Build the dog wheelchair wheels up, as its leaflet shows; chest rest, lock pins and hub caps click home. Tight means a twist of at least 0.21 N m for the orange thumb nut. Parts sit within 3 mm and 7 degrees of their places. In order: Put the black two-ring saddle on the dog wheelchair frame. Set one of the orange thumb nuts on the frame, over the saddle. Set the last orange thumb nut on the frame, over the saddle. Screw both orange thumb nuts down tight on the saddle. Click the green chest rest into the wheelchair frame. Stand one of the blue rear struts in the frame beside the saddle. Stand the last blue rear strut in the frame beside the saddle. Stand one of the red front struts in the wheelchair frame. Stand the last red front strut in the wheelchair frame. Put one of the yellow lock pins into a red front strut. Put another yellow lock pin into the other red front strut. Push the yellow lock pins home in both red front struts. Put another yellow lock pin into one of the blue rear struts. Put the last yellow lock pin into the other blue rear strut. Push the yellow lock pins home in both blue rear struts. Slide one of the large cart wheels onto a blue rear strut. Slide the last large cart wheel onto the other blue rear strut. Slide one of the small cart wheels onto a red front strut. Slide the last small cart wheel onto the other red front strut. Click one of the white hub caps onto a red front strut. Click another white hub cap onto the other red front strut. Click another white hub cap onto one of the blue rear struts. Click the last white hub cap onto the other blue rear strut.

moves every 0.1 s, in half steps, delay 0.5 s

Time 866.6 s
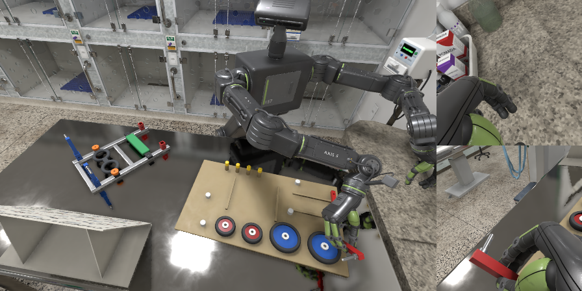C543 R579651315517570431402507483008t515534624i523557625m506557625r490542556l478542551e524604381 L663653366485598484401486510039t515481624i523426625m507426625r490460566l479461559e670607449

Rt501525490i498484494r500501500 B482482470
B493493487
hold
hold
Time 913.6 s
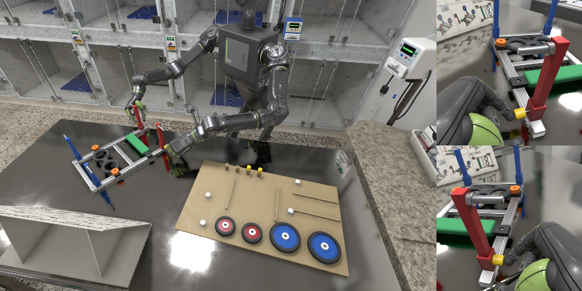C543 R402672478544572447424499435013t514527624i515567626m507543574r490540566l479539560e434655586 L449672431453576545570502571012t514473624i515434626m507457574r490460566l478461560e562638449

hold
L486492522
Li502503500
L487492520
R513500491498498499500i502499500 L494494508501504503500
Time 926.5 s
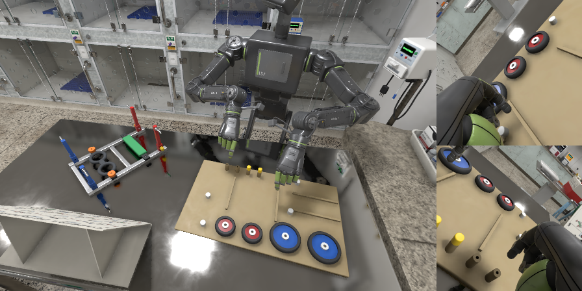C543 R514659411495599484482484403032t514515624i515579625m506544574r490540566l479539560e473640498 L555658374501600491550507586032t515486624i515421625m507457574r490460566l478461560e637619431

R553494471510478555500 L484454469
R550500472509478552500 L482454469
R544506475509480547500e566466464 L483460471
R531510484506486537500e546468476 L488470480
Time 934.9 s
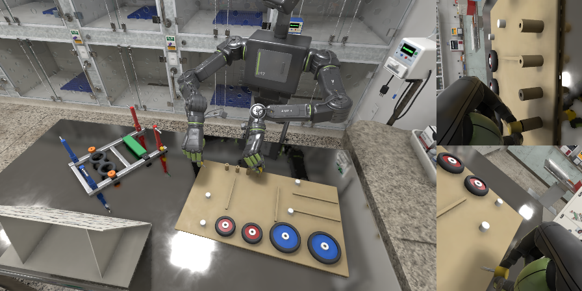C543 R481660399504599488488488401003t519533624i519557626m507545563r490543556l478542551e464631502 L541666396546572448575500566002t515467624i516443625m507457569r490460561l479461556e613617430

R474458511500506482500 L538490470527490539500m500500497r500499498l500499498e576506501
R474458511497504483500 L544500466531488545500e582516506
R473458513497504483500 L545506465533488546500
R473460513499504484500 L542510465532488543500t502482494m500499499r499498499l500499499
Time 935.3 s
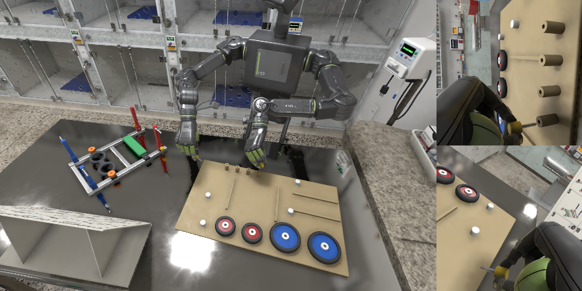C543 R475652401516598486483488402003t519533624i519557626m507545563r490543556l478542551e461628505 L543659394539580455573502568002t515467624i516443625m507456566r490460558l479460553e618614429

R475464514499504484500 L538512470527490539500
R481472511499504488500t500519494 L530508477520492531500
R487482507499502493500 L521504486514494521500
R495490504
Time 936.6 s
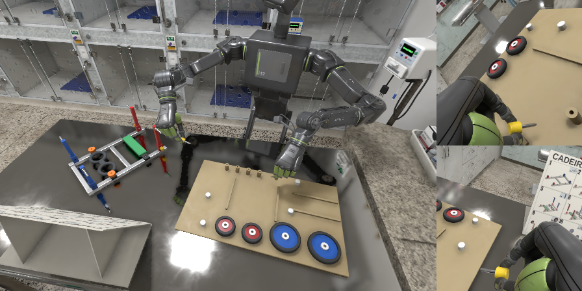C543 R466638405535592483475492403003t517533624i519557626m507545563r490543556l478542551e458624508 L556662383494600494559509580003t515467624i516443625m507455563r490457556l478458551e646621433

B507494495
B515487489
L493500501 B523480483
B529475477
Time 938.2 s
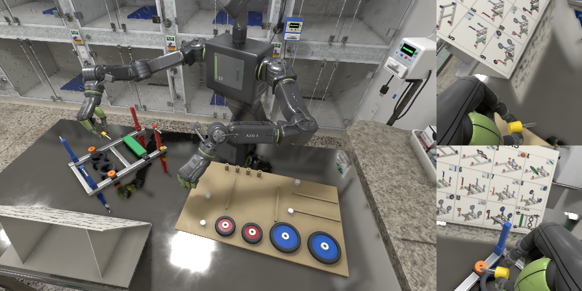C543 R375638416530592475452492413003t518533624i519557626m507545563r490543556l478542551e397624517 L456663372492600496578509562003t515467624i516443625m507455563r490457556l478458551e562621399

B522480482
B516487488
B508494494
hold
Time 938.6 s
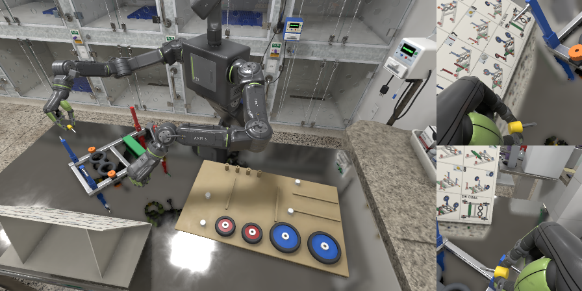C543 R343638426527592472444492418003t518533624i519557626m507545563r490543556l478542551e373624525 L420663375492600496583509555003t515467624i516443625m507455563r490457556l478458551e526621392

hold
hold
hold
hold
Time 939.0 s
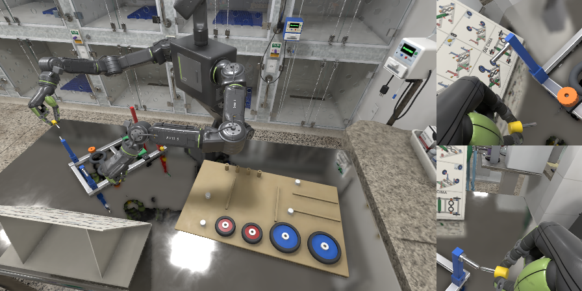C543 R333638431526592471441492419003t518533624i519557626m507545563r490543556l478542551e364624529 L408662377492600496585509552003t515467624i516443625m507455563r490457556l478458551e512621389

hold
hold
hold
hold
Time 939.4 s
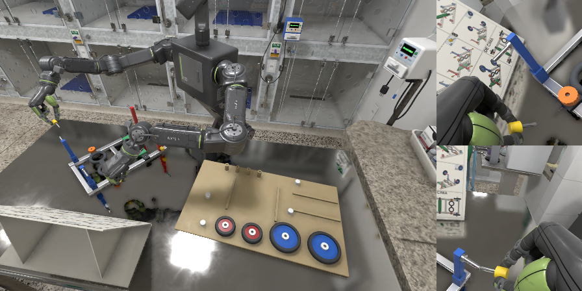C543 R334638430526592471441491419003t518533624i519557626m507545563r490543556l478542551e364624529 L410662377492600496585509552003t515467624i516443625m507455563r490457556l478458551e512621390

L502498501502500501500
R498504504497502496500 L496500495506498505500
R494514504496502491500 L488506487515496510500
R491540504492504485500t501518494 L480514477529492517500
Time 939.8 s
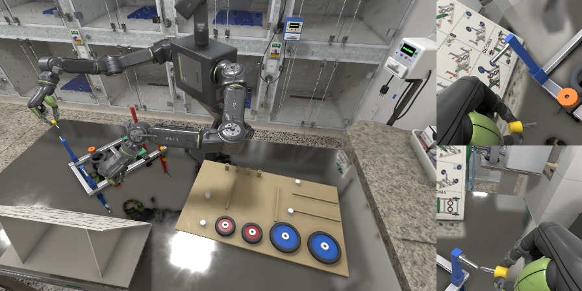C543 R334638430526592471441492419003t518533624i519557626m507545563r490543556l478542551e364624529 L409663377492600496585509552003t515467624i516443625m507455563r490457556l478458551e511621390

R492570503489506481500 L472518470541490525500
R496594500489508477500 L469526468545488530500
R501602494488508476500 L467530468548486533500
R513600484488508476500 L465530476547486531500
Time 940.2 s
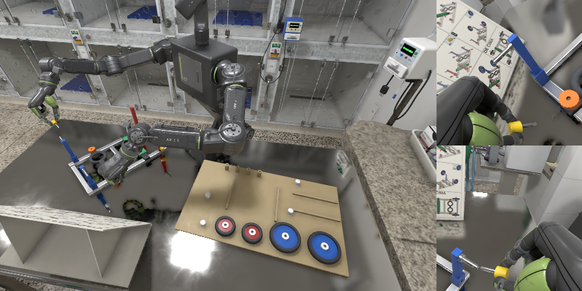C543 R333640430530590469440492420003t518533624i519557626m507545563r490543556l478542551e364625529 L407664375487599505583508555003t515467624i516443625m507455563r490457556l478458551e511622390

R521588477489508478500 L466528483542488528500
R523562478490506484500 L474520494531490523500
R519536485494504490500 L485512499521492515500
R513514493 L492500503512496508500
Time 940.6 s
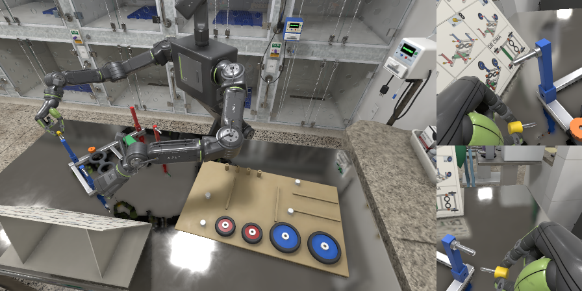C543 R333658429542582461435496424003t518533624i519557626m507545563r490543556l478542551e368636530 L400669370467588533577505564003t515467624i516443625m507455563r490457556l478458551e508630392

L498498504
R502496501500500500500
hold
hold
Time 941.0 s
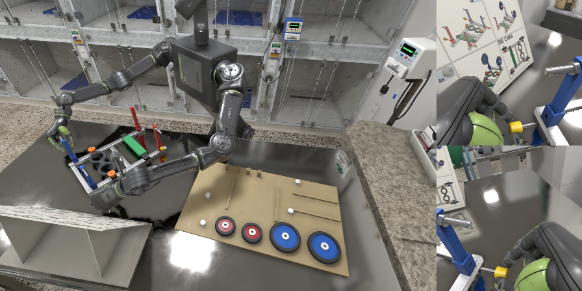C543 R337673424550573453432500427003t518533624i519557626m507545563r490543556l478542551e372645528 L393673367450571550571500570003t515467624i516443625m507455563r490457556l478458551e503638396

hold
R501496503 L501496503
hold
L501496503
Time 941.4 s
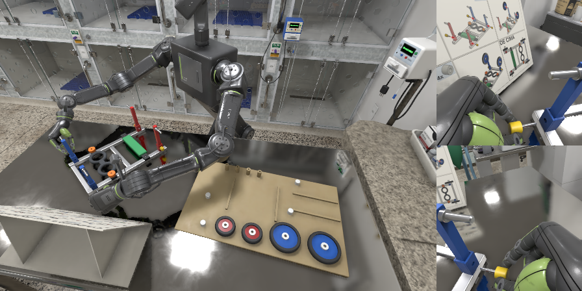C543 R337673424550573453432500427003t518533624i519557626m507545563r490543556l478542551e373645527 L392673368449569551571500570003t515467624i516443625m507455563r490457556l478458551e502638396

hold
R501498503
hold
R504496502
R504496500498502499500 L500498504
R507498499498504499500 L498498508
R509496496500506500500 L495498511502500501500
R510496494500506500500 L495496511
R510496494500506500500 L495496509501500503500
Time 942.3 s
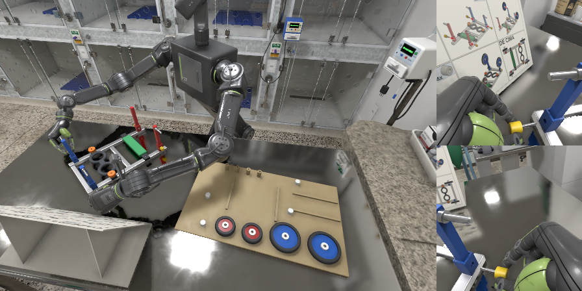C543 R337673424550573453432500427003t518533624i519557626m507545563r490543556l478542551e372645527 L392673368450569551571500570003t515467624i516443625m507455563r490457556l478458551e502638396

R509498496 L494498508
R510498494 L493498510
R510498494e498494495 L493496510
R510498494t503518494 L495496511
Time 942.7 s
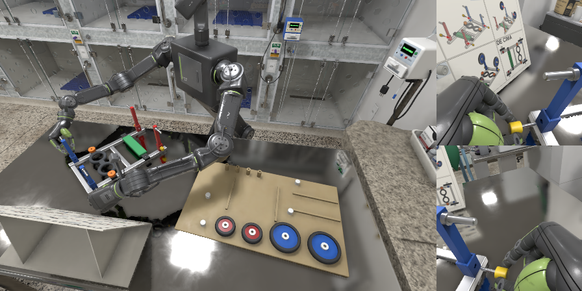C543 R338673423549572451429500430003t518533624i519557626m507545563r490543556l478542551e373646528 L391673369449569552571500570003t515467624i516443625m507455563r490457556l478458551e501639396

R509496496 L495496509
R512496495 L495498509
R510496494 L493498510
R511496492 L492496512e491494500
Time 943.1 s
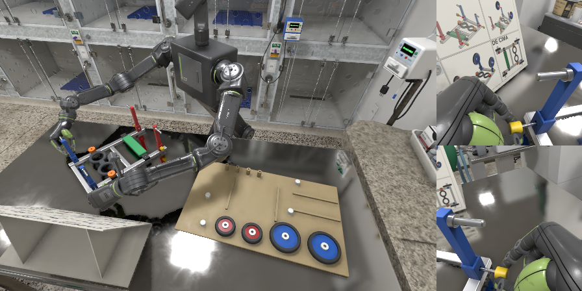C543 R340673421548572450428500431003t518533624i519557626m507545563r490543556l478542551e373646528 L389673371449568552571500570003t515467624i516443625m507455563r490457556l478458551e500639397

R511496492 L494496512
R513496493 L494498512
hold
hold
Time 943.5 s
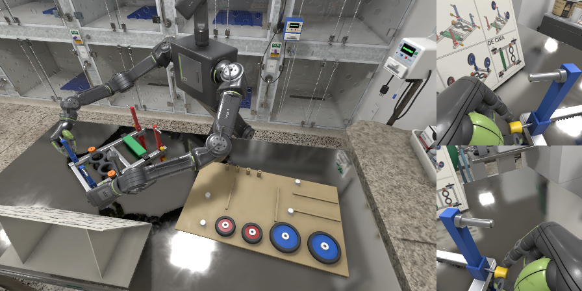C543 R341673420548573450428500431003t517532624i518557626m507545563r490543556l478542551e373646528 L388673372449568552571500570003t515467624i516443625m507455563r490457556l478458551e500639397

Lt504481493i503519492
hold
hold
R505498498t505525490i503474487 L498498508t505475490i505525489
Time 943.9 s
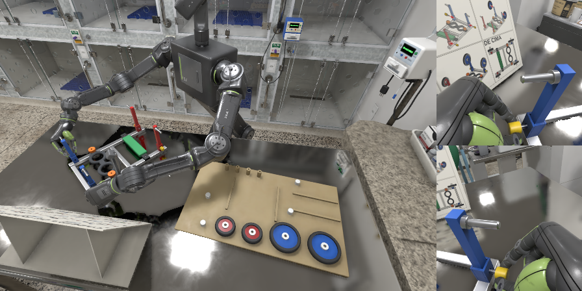C543 R342673418548573450428500431003t517532624i518557626m507545563r490543556l478542551e373646527 L387673373448568552571500570003t514467624i516443625m507455563r490457556l478458551e499638397

R506498496t504526489i503472486 Lt505474489i505526488
R509498496 L495498511t505474489i505527487
R509498496t505527489i505474487 L494498512
R510498494 L493496514
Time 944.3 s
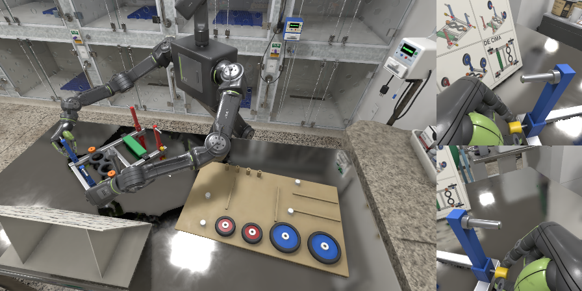C543 R342673418548572450428500431003t517532624i518557626m507545563r490543556l478542551e373646527 L387673373448568552571500570003t515467624i516443625m507455563r490457556l478458551e499638397

R511498492 L490496515
R513498493 L489496517
R513498491 L490496520
R514498489 L487496520
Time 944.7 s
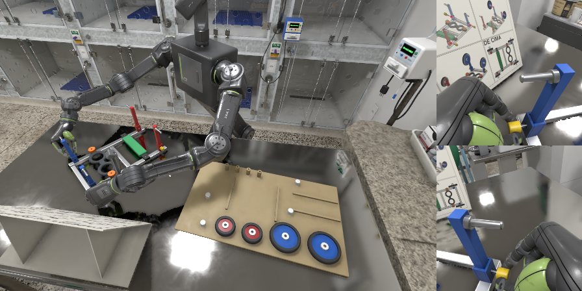C543 R343673418548573450428500431003t516533624i516557626m507545563r490543556l478542551e373646527 L387673373448568551571500571002t514466623i516443626m507455563r490457556l478458551e499638397

R516498490 L487496520
R516498490 L487498520
R513498491 L489496521
R516500490 L486496522t508475489
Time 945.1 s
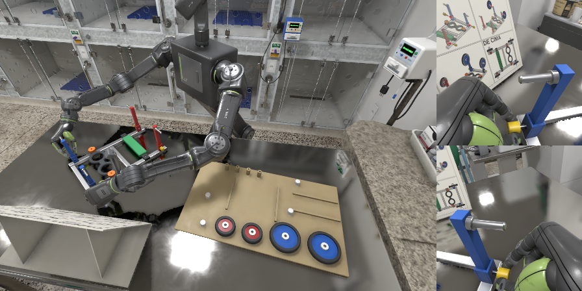C543 R343673418547573450428500431003t515533624i516557626m507545563r490543556l478542551e373646526 L386673373448569551570500571002t513466623i516442626m507455563r490457556l478458551e499638397

R517500488 L486496522502502501500
R517500488 L486498524
Lt505475490i505528486
hold
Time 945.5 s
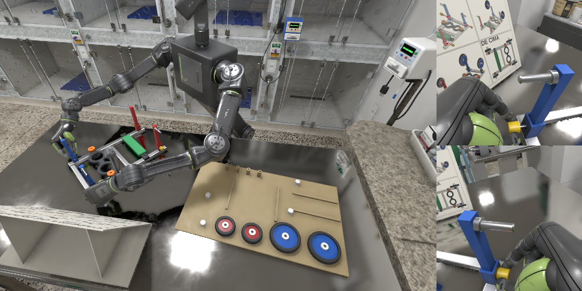C543 R344673417547573450427500431003t515533624i516557625m507545563r490543556l478542551e373646526 L385673374448569551570500571001t513466623i516442626m507455563r490457556l478458551e498638397

R517500488
hold
R513500491t504514496i502486495 L491496518t503487496i502515495
R508498497t501500500i500499500 L498498508500502500500t501500500i500500501
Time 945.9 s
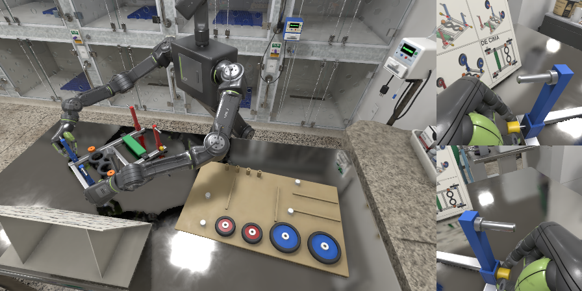C543 R344673417547573450427500431003t515533624i516557625m507545563r490543556l478542551e373646526 L385673374448569551570500571001t512466623i516443625m507455563r490457556l478458551e498638397

R504498500498500499500t500498500i500502500 L503498504500500500500t500502500i500498500
Rt500496500i500504500 L504498502t501504500i500497499
R500498504t500494500i499508499m500500502r500499502l500499501 L508498497t501506500i499493499m500500502r500501502l500501501
R495498509t501494500i499508499m500497504r500497503l501497503 L513498493t503506501i499493500m500503504r500503503l500500503
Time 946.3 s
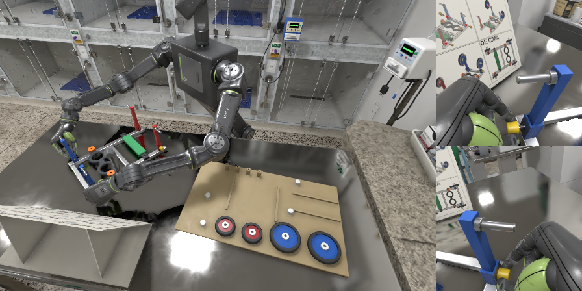C543 R344673417547573450427500431003t515533624i516557625m507545563r490543556l478542551e373646526 L385673374448569551570500571002t511466623i516442626m507455563r490457556l478458551e498638397

R487498516t500499501i499505500m500499507r500498506l501498505 L517498488t503502501m499501507r500502506l500501503
R483498520m500500504r500499504 L522498487i500499500m499500504r500501504l501502505
R484496523t500502500m500500503l500500502 L525496495m500500503r500500503l501502504
R492496525i500499500m500500502r500500502l500500502 L526494511m500500502r500500502l500500503
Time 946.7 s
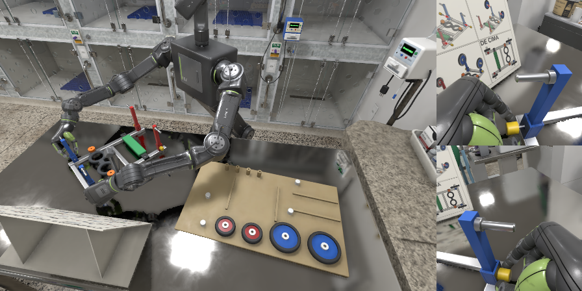C543 R344673417548572450428500431010t514528624i516562626m507545563r490543556l478541551e373646526 L386673374448569551570500571009t512470623i515438625m507455563r490458556l478459551e499638397

R503498524 L520494519m500500502r500500502l500500502
R515498523m500500502r500500502l500500502 L509496518m500500502r500500502
R519496516m500500502r500500502 L500496513m500500502r500500502l501500501
R515498505m499500502r500500502l500500502 L495498511m500500502r500500502l501500501
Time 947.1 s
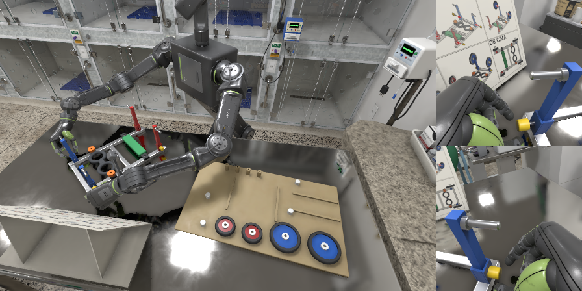C543 R340673420547572450427500431014t515527625i515567626m507543569r490540561l479539556e373646528 L390673372448569551570500571012t514473624i515433626m506457569r490460562l478461557e502639396

R513500497m499500502r500500502 L494498508m500500502
R512498495m500501502l501500501 Lm500499502
R509496496 L499496506
R510494498m500501501 L502494510
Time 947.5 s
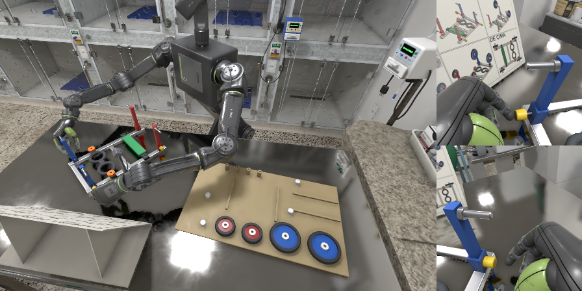C543 R342672425547572450427500431013t515527624i515567626m507543572r490540564l478539558e372647534 L392672375448569551570500571012t515473624i515433626m506458572r490460565l478461559e506639395

R510494498 L501494512
R510494498 L498494513
R511492497
Ri501498499 L496494512i501502499
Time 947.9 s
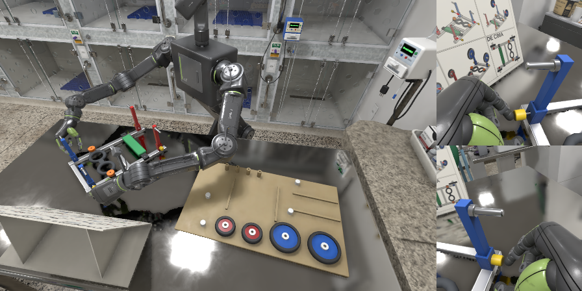C543 R344673424547572450427500431013t515527624i515567626m507543574r490540566l479539560e373648533 L391673375448569551570500571012t515473624i515433626m507457574r490460566l479461559e505639395

R508492493 L495494511i501503499
R507492490i501497499 L495494511
R510492489i501498500 L492494512i501503500
R510492489
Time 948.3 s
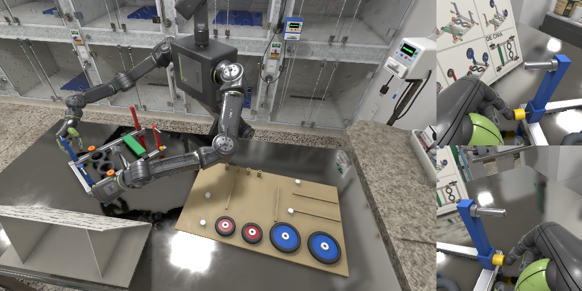C543 R345673424547573450427500432014t515527624i514568626m506544574r490540566l479539560e373648534 L391672376448569550570500572013t515473624i515432626m507457574r490460566l479461559e506639395

L491494513
R511492492
R513492493 L492494516
R516492495i500500501 L493494519
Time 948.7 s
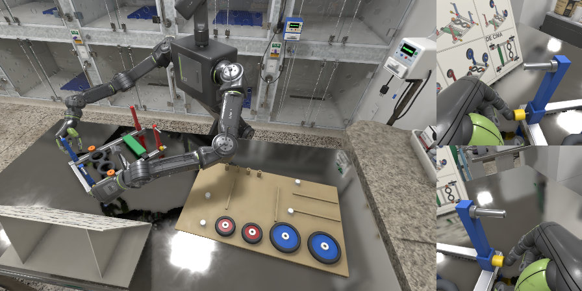C543 R345673423547573450427500432013t515527624i515566625m506544574r490540566l479539560e373648533 L391672376448569550569500572012t515473624i515433625m507457574r490460566l479461559e506638395

hold
R515494492i501499501
R515494492 Li501503500
hold
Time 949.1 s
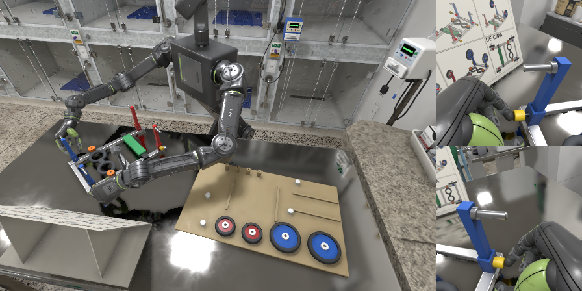C543 R344672423547573450427500432012t515527624i515565625m506544574r490540566l479539560e373648533 L391672376448569550569500572012t515473624i515434625m507457574r490460566l479461559e505638395

hold
hold
R504498505i501498499 L497496510500502500500e496492500
R500500513498500499500 L500498509500500500500i501501500e494494499
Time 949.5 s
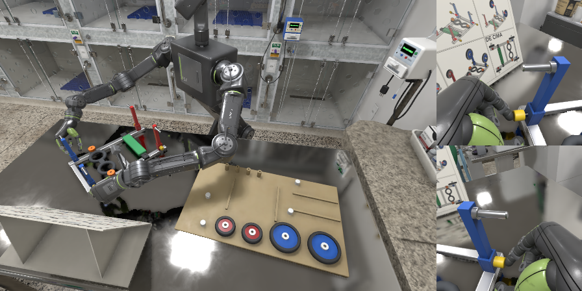C543 R345672423547573450427500432013t515527624i515567626m506544574r490540566l479539560e373648533 L390672377448569550569500572012t515473624i515434625m507457574r490460566l479461559e506638395

R503498511i501498499 L497498510
R507494504 L497498510
R509494500 L496498507i501500500
R510494498 L496498507
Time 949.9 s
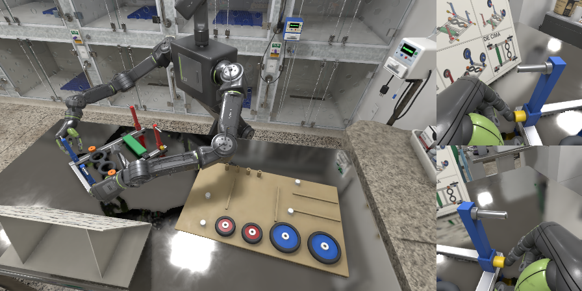C543 R345672423547573450427500432013t515527624i515567626m506544574r490540566l479539560e373648533 L390672377448569550570499572012t515473624i515435625m507457574r490460566l479461559e505638395

R509494496 L498496508
R507494495 L497496510i500499501
R506492492
R506492492 L495496509
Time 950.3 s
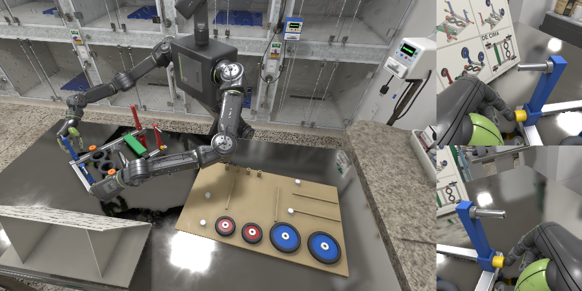C543 R345672424547572449426500432013t515527624i515567625m506544574r490540566l479539560e373648535 L390673378448569550569499572011t515473624i516435625m507457574r490460566l479461559e505638395

R507494490 L495498511i500499500
Li500498500
R509492491 L494498512500502500500
R511492492i501501500
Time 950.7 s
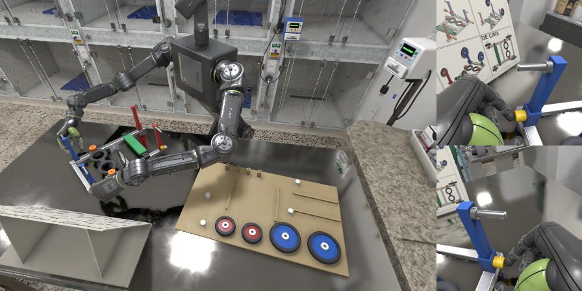C543 R345672424547573449426500433013t515527624i515566625m506544574r490540566l479539560e373648534 L390672378448569550569500572012t515473624i515435626m507457574r490460566l479461559e505638395

R514492494i501501501
R516494495 L495498515
hold
L493498514i500498500
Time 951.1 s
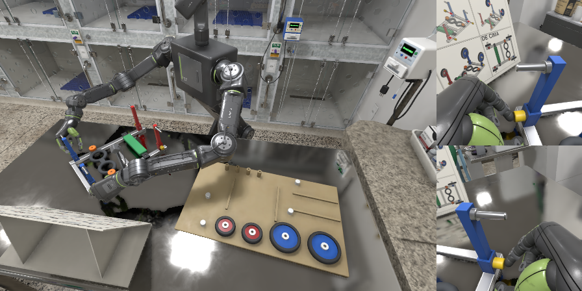C543 R345672423546573449426500433012t515527624i515565625m506544574r490540566l479539560e373648533 L389672378448570549569500573012t515473624i515434625m507457574r490460566l479461559e505637395

hold
Li501498501
R512494495i502499500
R507498504498498499500 L497498510500502500500
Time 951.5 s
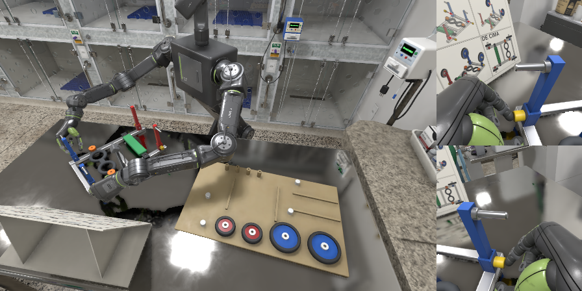C543 R345672424546573449426500433013t515527624i515567626m506544574r490540566l479539560e373648534 L389672378448570549568500573012t515473624i515434625m507457574r490460566l479461559e505637395

R501500512498500499500 L498498508
R503498511 L496500507500500500500
R507496504 L495498509
R509494500i500497499 L497498510
R510494498 L498498508
R509494496 L498498508
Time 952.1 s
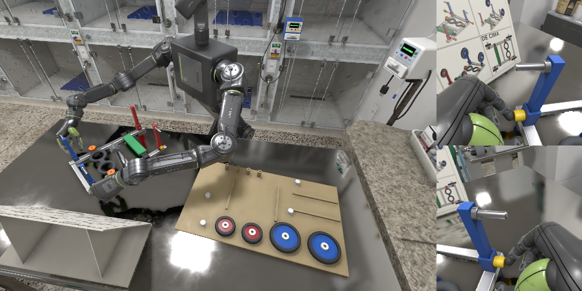C543 R345672424546572449426500433013t515527624i516568626m506544574r490540566l479539560e373648535 L389672378448570549569500573012t515473624i515433626m507457574r490460566l479461559e505637395

R507494495i501497499 L495498509i499500500
R508494493
R506494492i501497500 L497498510
R507492490 L497498510
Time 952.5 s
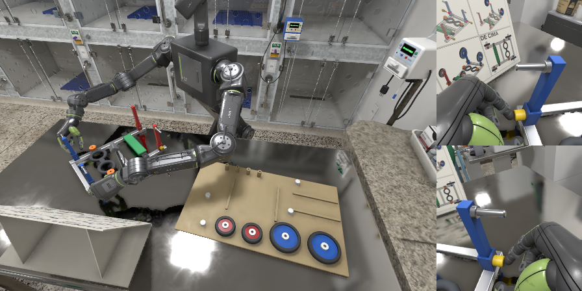C543 R345672425546572448425500434014t515527624i515568625m506544574r490540566l479539560e373648536 L389673378448570549568500573013t515473624i515433626m507457574r490460566l479461559e505637395

L496498512500502500500
R509494491 Li501501500
R511494492 L494498512
R514494494i501500500
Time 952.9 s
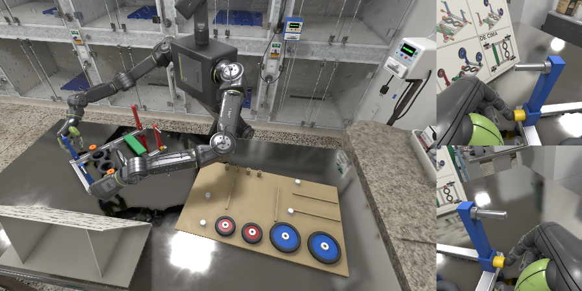C543 R345672425546572449425500434013t515527624i515566625m506544574r490540566l479539560e373648535 L388672379448570549568500573012t515473624i515433626m507457574r490460566l479461559e504637395

R516494495 L493498514
Ri501500500
L495498515
hold
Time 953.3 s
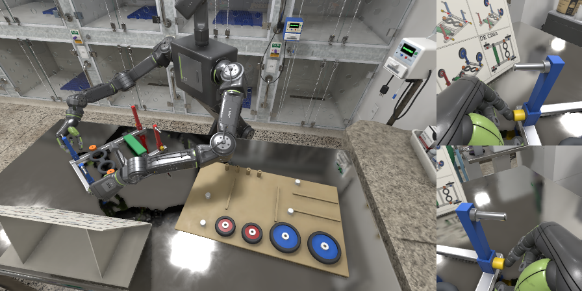C543 R345672424546573449425500434012t515527624i515564625m506544574r490540566l479539560e373648535 L388673378448570548568500574012t515473624i515433625m507457574r490460566l479461559e504637395

hold
R504496502498498499500i501500501 L497498510500502500500
R495498511 L499498506
R491498518498500499500
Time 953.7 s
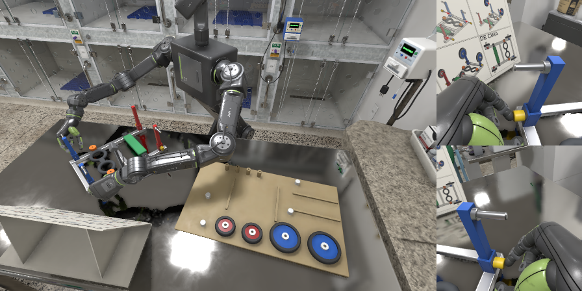C543 R345672425545573449425500434013t515527624i515566625m506544574r490540566l479539560e373648535 L388673378448570548568500574012t515473624i515434625m507457574r490460566l479461559e504637395

R493498519 L500498504500500500500
R501498512
R507498504i499500499
R508498497
R509498496 Li500502499
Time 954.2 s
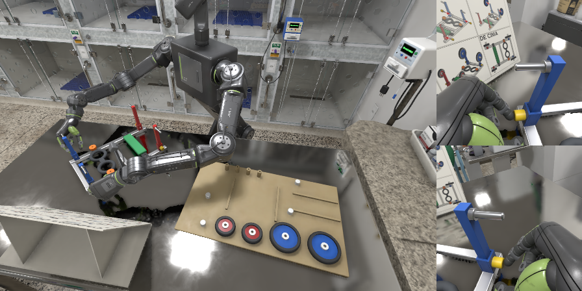C543 R344672427546572448425500434013t515527624i516566626m506544574r490540566l479539560e373648537 L388673379448570548568500573012t515473624i515433626m507457574r490460566l479461559e504637395

R509496496 L499498506
R511496497 L496496507
L496496507
R511494497e496494495 L498496508
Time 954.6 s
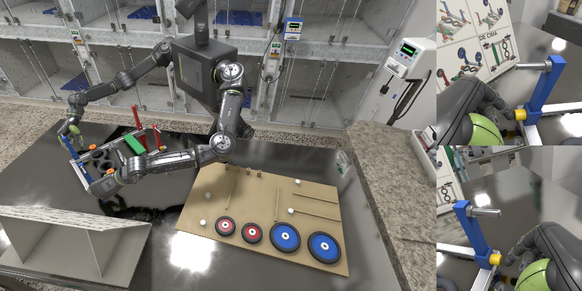C543 R345672427546572448425500434013t515527624i515566625m506544574r490540566l479539560e373649538 L388673379448570548568499574012t515473624i515433626m507457574r490460566l479461559e504637395

R509494496 L497496510
R508494493
hold
R507494490i500500501 L495498511i500500501
